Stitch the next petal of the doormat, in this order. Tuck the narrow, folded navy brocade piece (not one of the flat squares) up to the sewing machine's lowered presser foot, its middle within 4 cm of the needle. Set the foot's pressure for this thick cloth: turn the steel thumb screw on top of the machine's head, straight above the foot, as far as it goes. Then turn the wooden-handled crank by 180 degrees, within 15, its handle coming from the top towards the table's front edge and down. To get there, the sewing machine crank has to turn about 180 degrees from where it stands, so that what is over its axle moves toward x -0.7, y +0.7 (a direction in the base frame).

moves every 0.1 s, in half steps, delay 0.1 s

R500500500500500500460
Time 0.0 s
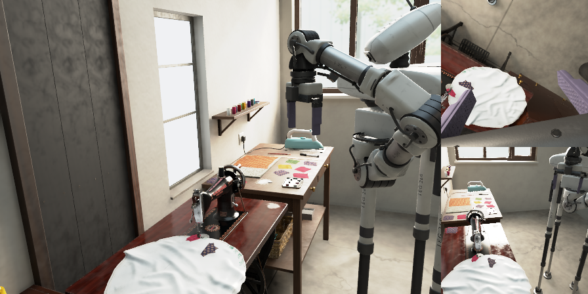C513 R555548497500600501533501406110e608534438

R491514509502492502460e488508495
R478534523506478504460e479518491
R463558538509464509500
R451578549511452513500
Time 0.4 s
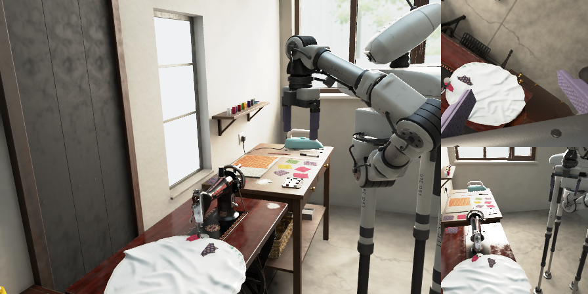C513 R552552500498600503543504410106e605536437

R442588558513444515460e469520490
R438594562515440515460e427552479
R436598562519438515460e407570480
R438596562519438513460e413566486
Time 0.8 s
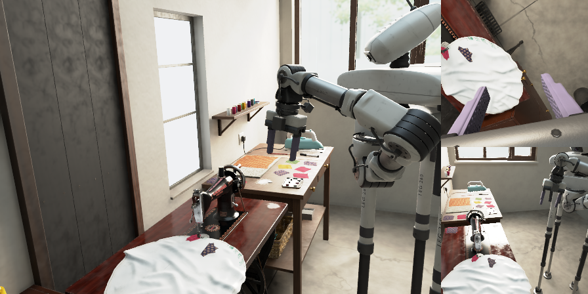C513 R539572512486599509575517436063e598540436

R440594564521440511467e426548499
R438596564525440512500
R436596560527442512500e453518511
R436594560529442510500e437538510
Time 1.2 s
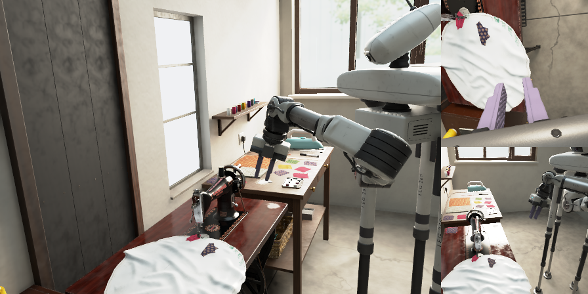C513 R526592525473595515593530478023e582550435

R436594560532442508500e433540516
R436594560534442508500e436532522
R436594560536444506500e434538526
R436594558540444505500e430560527
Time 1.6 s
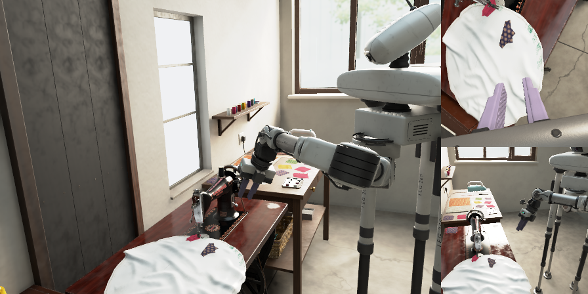C513 R512612538460589522590535525023e569556439

R436596558544446503500e432588526
R436596558546448501500e441614520
R436594556546450501500
R436594554546450501500
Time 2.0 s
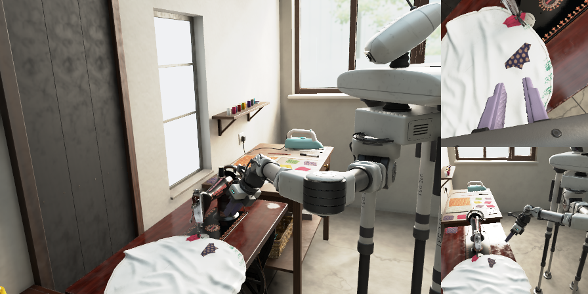C513 R499633550449581531572520566023e555574445

R441592548540456503500
R447588539530466506500
R454576529518476507500
R461566519510484507500e496570530
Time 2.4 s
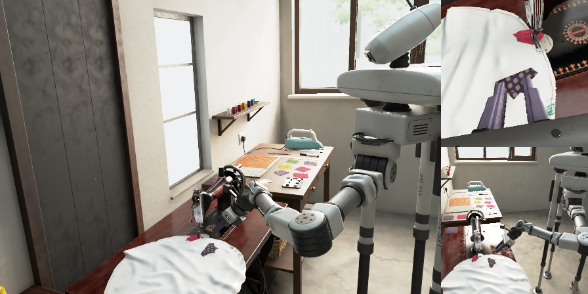C513 R487652560439571534550501587023e549603452

R469556512506490506500e498548524
R477542509504494506500
R486526505502496504500
R494512502
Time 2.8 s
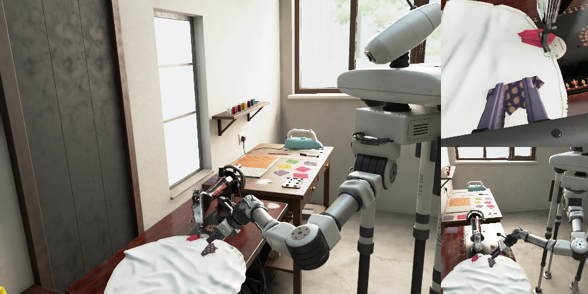C513 R481662563433567532544500590023e548614457

hold
hold
hold
R498504500
R496508498
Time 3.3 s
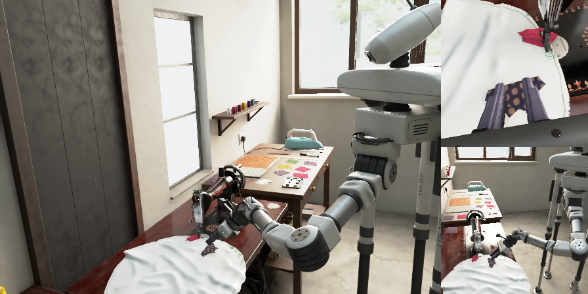C513 R481663563433567532543500590023e548616458

R494510498
R494510498
R496510500
R498510500
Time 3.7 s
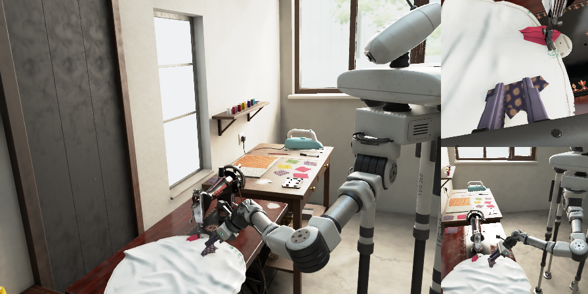C513 R480665562433567532543500590023e549617458

R498510500
R498510498
R498510500
R500512500
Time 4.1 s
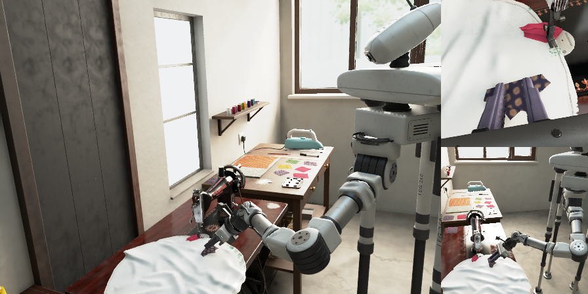C513 R479667562433567532543500590023e549618458

R500512500
R500510500
R500510500
R500500500
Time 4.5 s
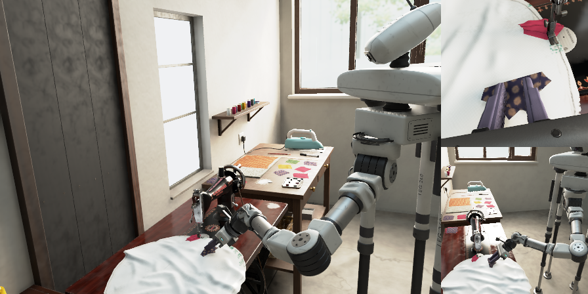C513 R479669562433567532543500590023e549619459

hold
hold
hold
hold
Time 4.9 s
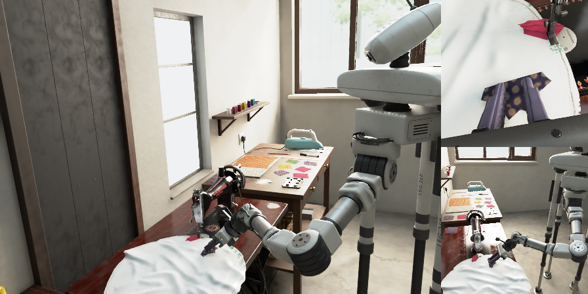C513 R479669562433567532543500590023e549619459

hold
R500502500
hold
hold
R500502500500500500496
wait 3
R500502500498500500496
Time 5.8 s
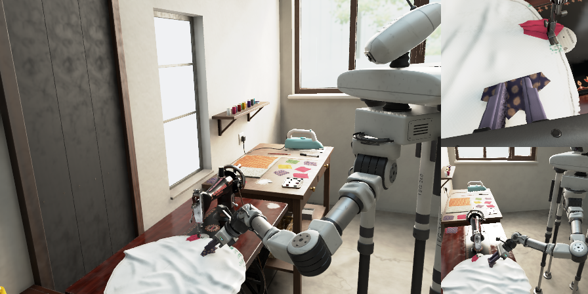C513 R479669562433567532543500590019e550620459

R500502500498500500496
R500502500500500500496
R500502498500500500496
R500504498500500500496
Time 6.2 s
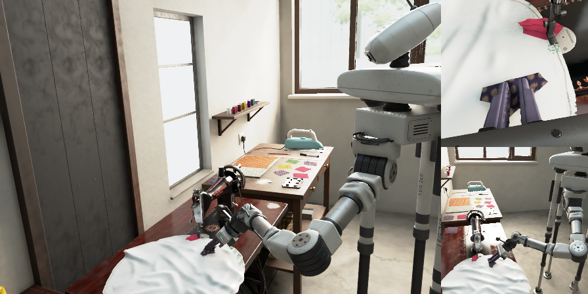C513 R479669562433567532543500590011e549620459

hold
R500502500500500498497
hold
R498504500498500500497
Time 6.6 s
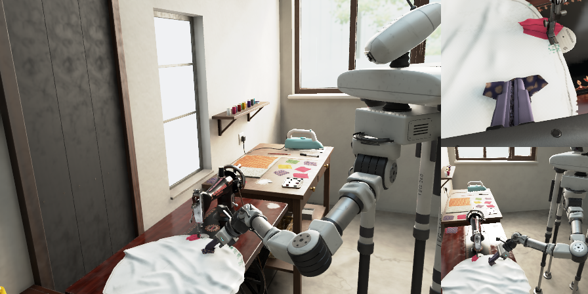C513 R479669562433567532543500590002e550620459

hold
hold
R500502500500500498505
R500492500
R500472502
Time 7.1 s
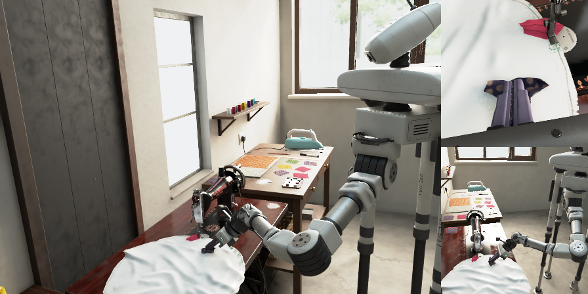C513 R479669562433567532543500590001e549619459

R499460512
R498466528
R497482542e472494532
R499494550e471502538
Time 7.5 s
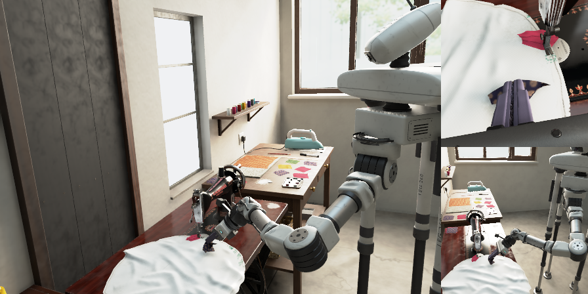C513 R479663565433567532543500590002e547617460

R499500552e471504544
R498502554
R495508550
R491520540
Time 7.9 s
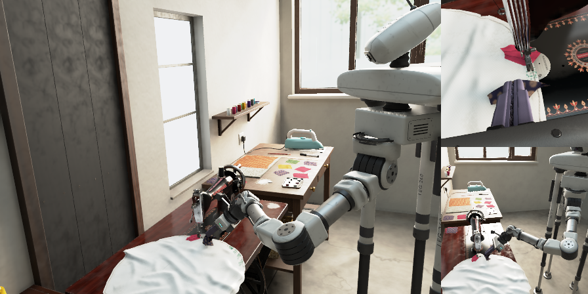C513 R479662576433567532543500590002e541617470

R490528525
R491530513
R494522506
R498510502
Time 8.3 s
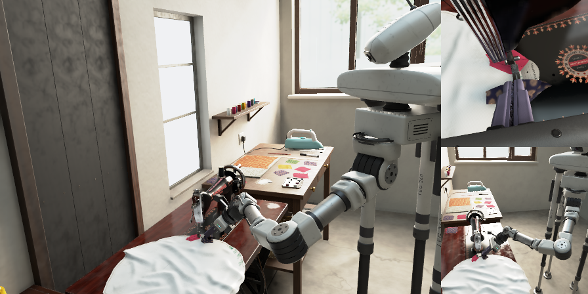C513 R477668582433567532543500590002e539621476

hold
hold
hold
R500500500500500500521
hold
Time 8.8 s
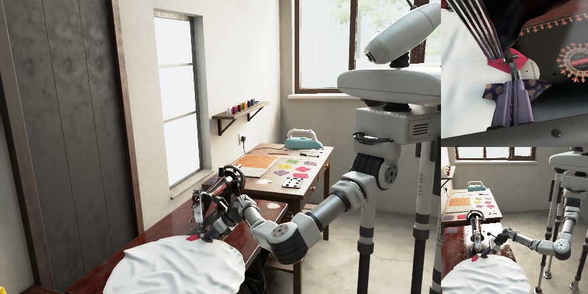C513 R477669582433567532543500590002e539622476

hold
hold
hold
hold
R506488496
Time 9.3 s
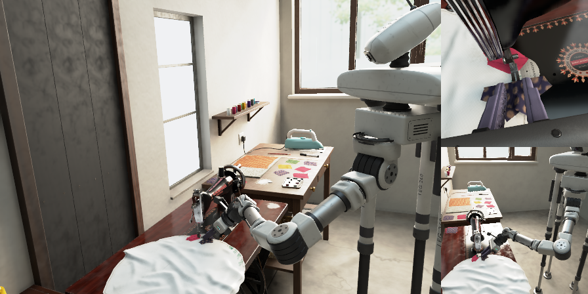C513 R477669582433567532543500590023e539622476

R517468491
R525444488498496498500e493470486
R527424486497490492500e482456495
R523412487495482484500e473450510
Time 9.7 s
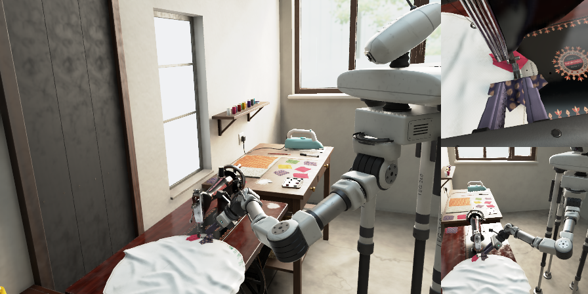C513 R481660580433568530542500591023e539619474

R517406489493476478500
R511404493492474473500
R504406494492472471500
R500408498494470470500
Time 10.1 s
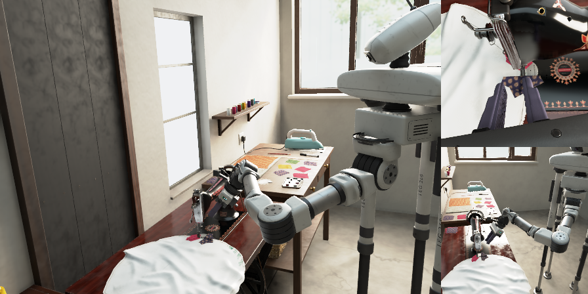C513 R484640578442580516525499597023e532608479

R496412500496470468500
R494418504496472466500e472428556
R492422505496472466500e479410547
R485432509498472466500
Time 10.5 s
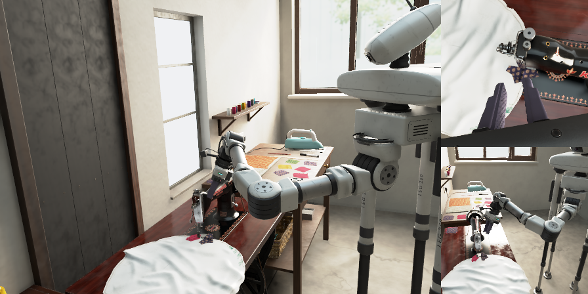C513 R483622578461592503504499600023e526594490

R475448512500472468500
R463472518502472470500
R455488521504472472500
R453500521504474476500e503418548
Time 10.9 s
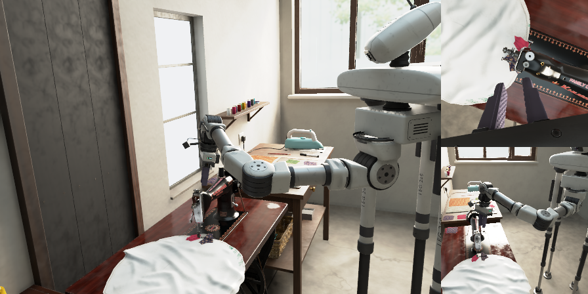C513 R477612582484599498483500599023e523583503

R455508519503478480500
R461510511505482486500
R473526514505488490500
R480522507
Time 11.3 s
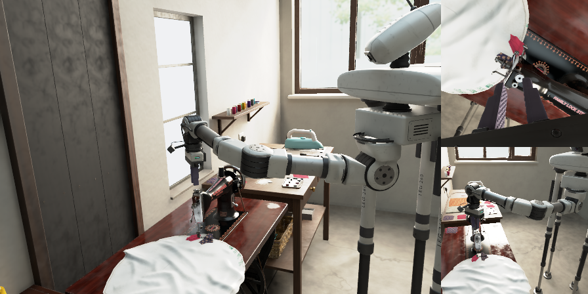C513 R469614586499600499469500595023e523573514

R492510501500498500500
R498502500
hold
hold
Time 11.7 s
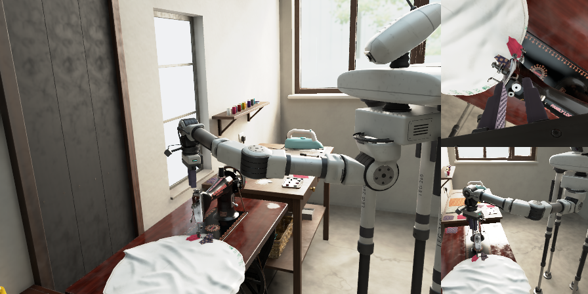C513 R467616587500600500467500594023e523574517

R500508500
R502518502
R502524502
R500520500
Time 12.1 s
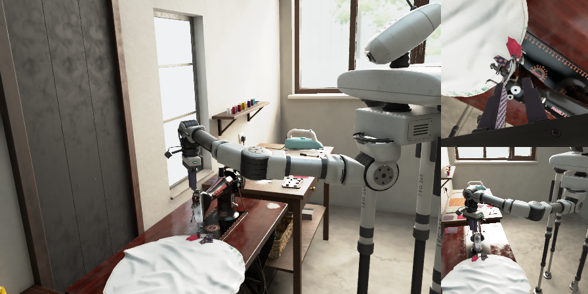C513 R468619587500600500467500594023e523575517

R500512500
R500504500
hold
hold
R500500500502500500477
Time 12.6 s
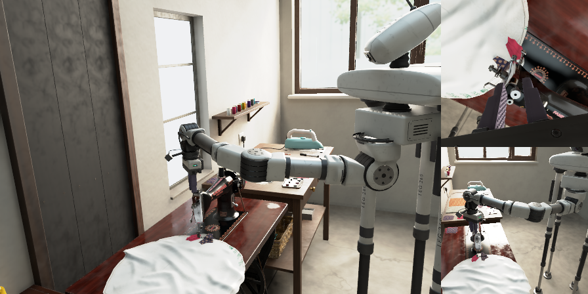C513 R468621587500600500467500594023e523577516

hold
R500500500
hold
hold
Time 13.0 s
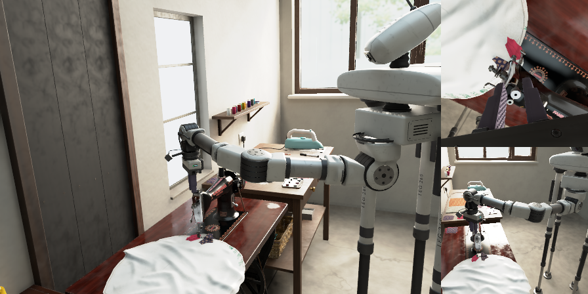C513 R467621587500600500467499594016e523577516

hold
R500500502500516500500
R500498504500544498500
R500498504500568498500
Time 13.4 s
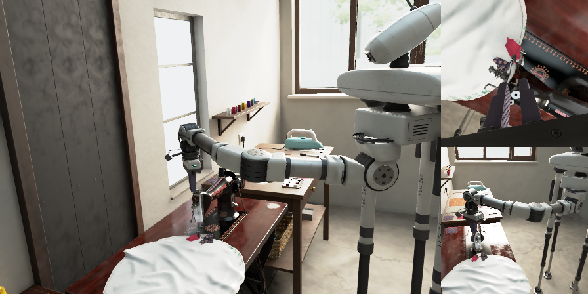C513 R467621587500600500475500597014e523577516

R500498506500582500500
R502498504500586500500
R502498504498586500500
R504498502498586500500
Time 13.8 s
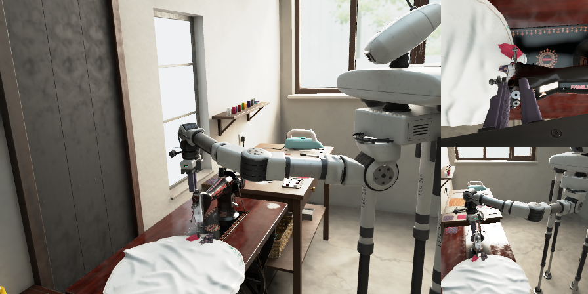C513 R468621588500600501534499594014e523577517

R504498502498586498500
R504498500498584498500
R504498500498580500500
R502498498500568500500
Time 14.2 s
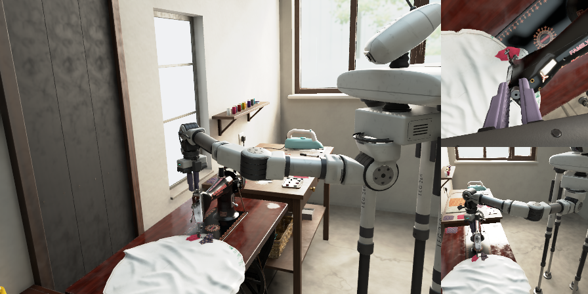C513 R468621589501600500583499556014e523576518

R502498498500552500500
R500498496498534500500
hold
hold
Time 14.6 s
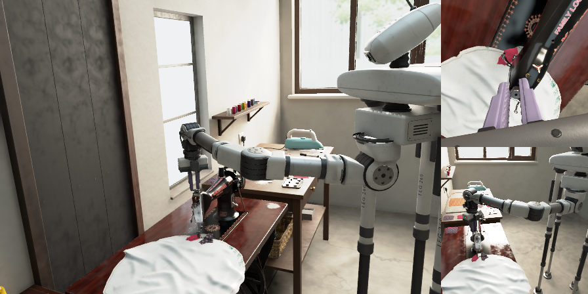C513 R469621590501600500597499525014e523576518

hold
R500500500500500500500
hold
hold
hold
R500500500500500500510
R500500500500500500508
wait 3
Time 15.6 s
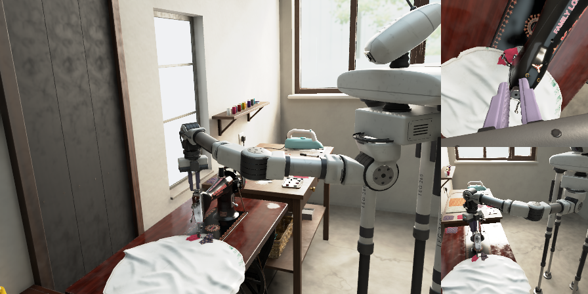C513 R469621590501600500597499525014e523576518

hold
R498500498500484500500
R496498496500448500500
R494498494500414500500
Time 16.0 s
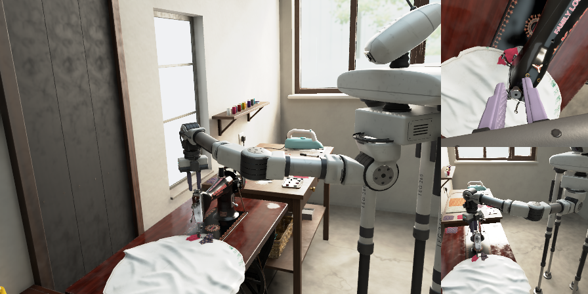C513 R469621589501600500596499529022e523576518

R494500494500396502500
R494500494500388502500
R496500494500386500500
R496500494500388500500
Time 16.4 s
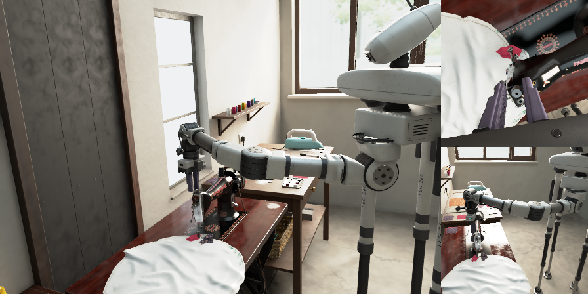C513 R468621588500600500554500584022e523575518

R498500494500394500500
R500500494500408500500
R502500496500428500500
R500500498500450502500
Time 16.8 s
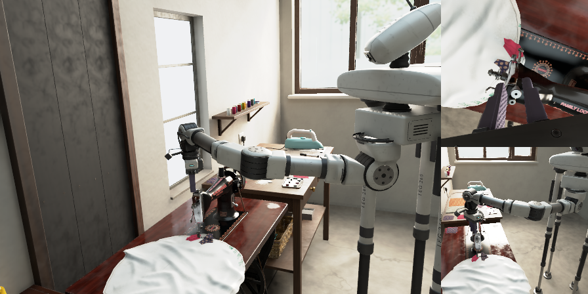C513 R467621587501600500480500598022e523575517

R500500498500474502500
hold
hold
R500500502500502500478
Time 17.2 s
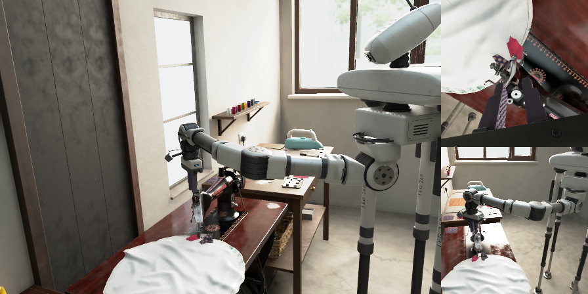C513 R468621586500600500458500591022e523575516

hold
hold
hold
hold
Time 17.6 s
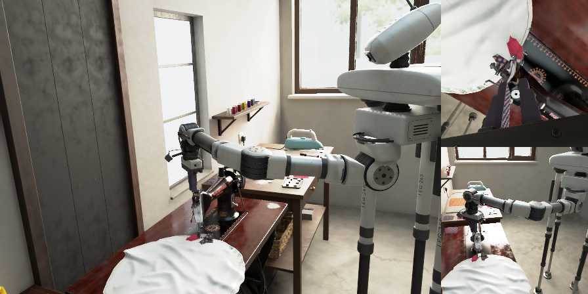C513 R468621586500600500458500591014e523575516

hold
R500500502502502500500
R500500502502524500500
R500500504500554500500
R500500506500578500500
R500500506500588498500
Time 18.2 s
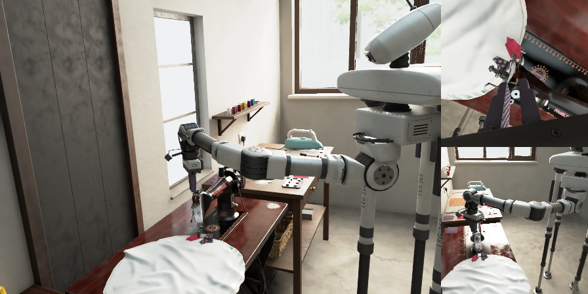C513 R468621587500600500476500597014e523575516

R502500506500590498500e499506510
R502500504498592500500
R502500504498592500500
R504500502498592500500
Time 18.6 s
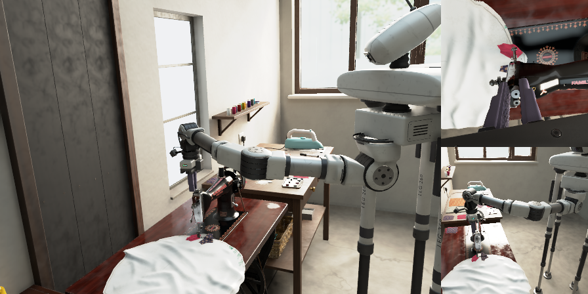C513 R468621588500600500541499591014e523576518

R504500502500588500500
R504500500498582500500
R502500498498566500500
R502500498498550500500
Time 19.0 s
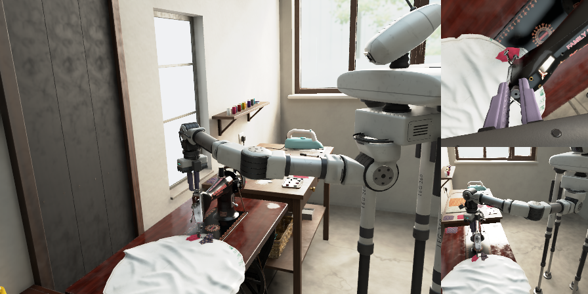C513 R469621589500600500588500548014e523575518

R500500498500530500500
R498500498500514500500
hold
hold
